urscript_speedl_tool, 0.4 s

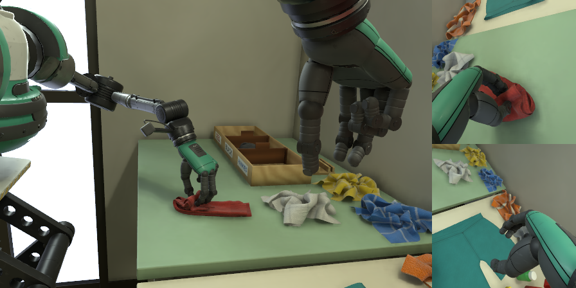R 122 99 339, -1 100 0, 78 0 63, 49, tips 15 15 125, 23 79 126, 6 79 126, -10 40 66, -22 39 59. L -37 351 782, -6 100 4, -82 -7 57, 6, tips 16 -41 120, 23 -62 124, 6 -63 123, -10 -40 59, -21 -40 54. Base. Camera 377, 1 26 97, 100 -4 0

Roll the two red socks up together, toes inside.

speedl(in_tool([0.000, 0.000, 0.000, 0.00, 0.00, 0.00]), a=5) # right
rq_move(124) # right
set_thumb([0.000, 0.000, 0.000]) # right
set_index([0.000, 0.000, 0.000]) # right
set_middle([0.000, 0.000, 0.000]) # right
set_ring([0.000, 0.000, 0.000]) # right
set_little([0.000, 0.000, 0.000]) # right
speedl(in_tool([0.000, 0.006, -0.002, -0.05, 0.00, 0.00]), a=5) # left
rq_move(232) # left
set_thumb([0.000, 0.001, 0.003]) # left
set_index([0.001, 0.003, 0.002]) # left
set_middle([0.000, 0.004, 0.001]) # left
set_ring([-0.002, -0.005, 0.000]) # left
set_little([-0.001, -0.002, -0.003]) # left
set_base([0.000, 0.000, 0.000])
